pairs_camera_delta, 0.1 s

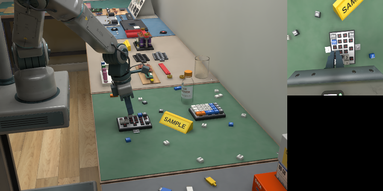R -49 53 1270, 20 86 46, 17 43 -88, 4. Base. Camera 652, -2 -90 -44

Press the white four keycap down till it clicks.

position x=-1 y=+2 z=+2 rotation rx=-1.7 ry=-3.8 rz=+7.8 grip=+3 | base forward=+0 left=+0 turn_left=+0.0
